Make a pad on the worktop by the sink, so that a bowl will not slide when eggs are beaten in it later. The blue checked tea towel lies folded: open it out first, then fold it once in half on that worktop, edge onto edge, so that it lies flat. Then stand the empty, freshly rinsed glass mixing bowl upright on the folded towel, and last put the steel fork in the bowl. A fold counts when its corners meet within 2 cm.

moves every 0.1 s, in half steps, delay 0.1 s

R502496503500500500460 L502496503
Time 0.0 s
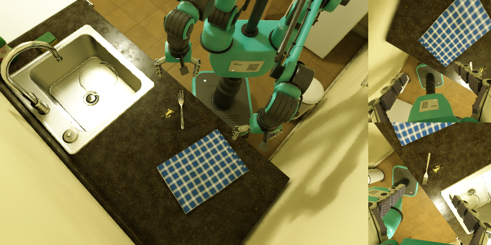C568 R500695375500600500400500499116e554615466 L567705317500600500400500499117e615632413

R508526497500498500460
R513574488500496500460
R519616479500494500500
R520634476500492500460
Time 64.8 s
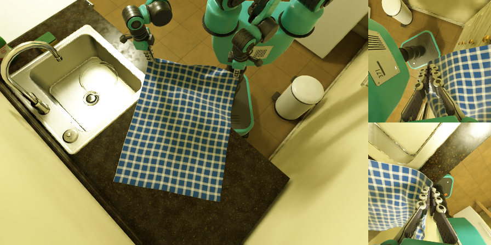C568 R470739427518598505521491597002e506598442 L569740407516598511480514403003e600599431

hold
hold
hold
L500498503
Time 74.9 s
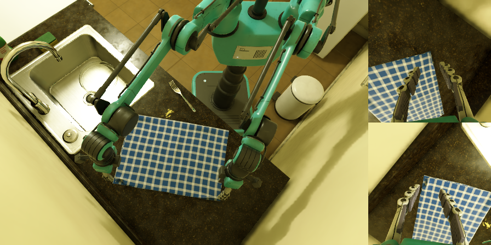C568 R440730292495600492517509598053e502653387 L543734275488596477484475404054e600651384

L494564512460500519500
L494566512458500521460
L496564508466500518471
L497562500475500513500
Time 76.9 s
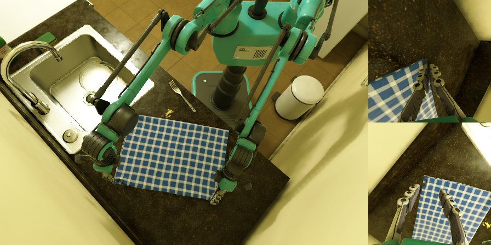C568 R440730292495600492517509598053e502653387 L539757266474582448490445417005e599658383

R477500604511478502497 L504458505501500502515
R464502645516468501500 L506436515510500497500
R464500655517464500496 L509424526523500491533
R463500653518464501500 L511420532533500484500
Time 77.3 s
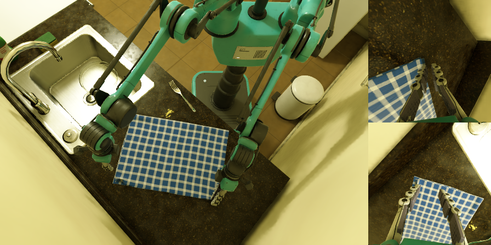C568 R436731309494600497504503600049e501637395 L540750267475584451490448415024e600652384

R462502651520464500500 L512422533539500479519
R462502651520464500500 L514428532537500480500
R462502651520464500500 L512438531533500484500
R462502651518464501500 L509460523520500490500
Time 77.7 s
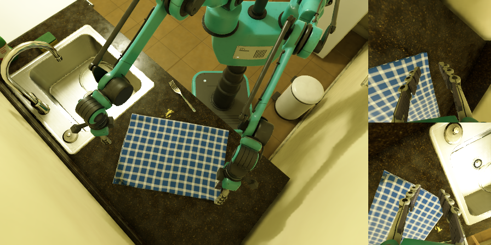C568 R429732334494600506483493598049e498626404 L541737272485595471485469406051e599654383

R462502651520466503496
R462506651521466502500
R462510649521466502500 L502496503
R464522637517470500500
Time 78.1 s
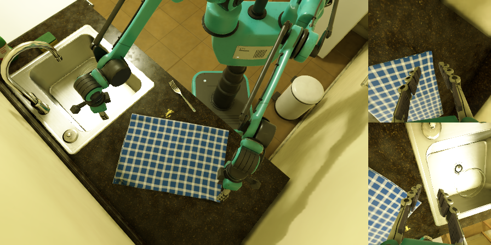C568 R422734360490598515463482591045e496620412 L542734274488597477484476404051e599656383

R467534625513476501500
R471546610508484501500
R475556598
R478564588503498500500
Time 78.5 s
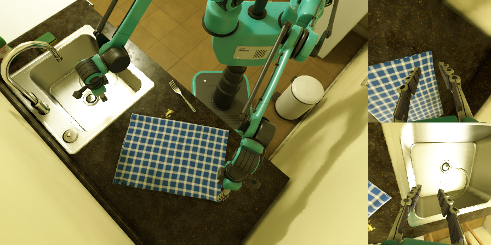C568 R416740381487597520451476584045e492620418 L542734274488597477484476404051e599656383

R480570584
R481574583
R482572577
R488550555
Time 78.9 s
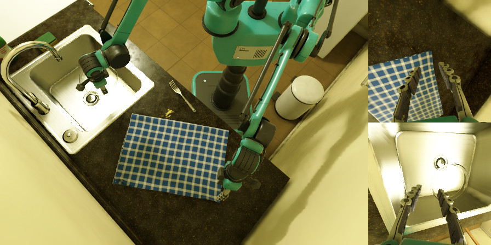C568 R412753395487597521451476584045e485626421 L542734274488597477484475404051e599656383

hold
hold
L504496502
hold
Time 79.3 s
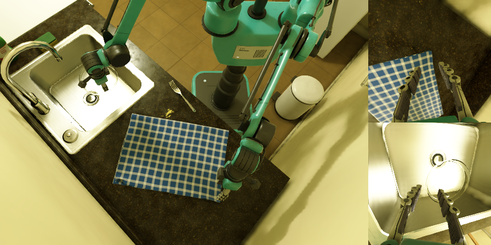C568 R411758400487597521451476584045e483628422 L542734274488597477484475404051e599656383

hold
hold
R500496500
R500498500
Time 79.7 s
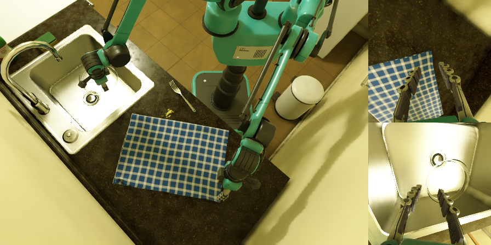C568 R411759400487597521451476584045e483628422 L542734274488597477484475404051e599657383

hold
hold
R501496502
hold
hold
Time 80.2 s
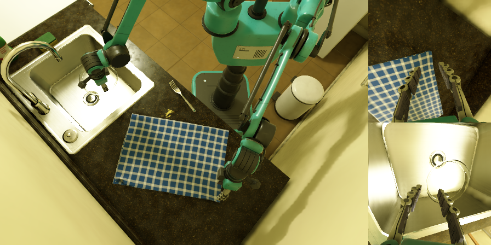C568 R411759400487597521451476584045e483629422 L542734274488597477484475404051e599657383

R500528507
R499562513
R497590517
R497594517
R496580515
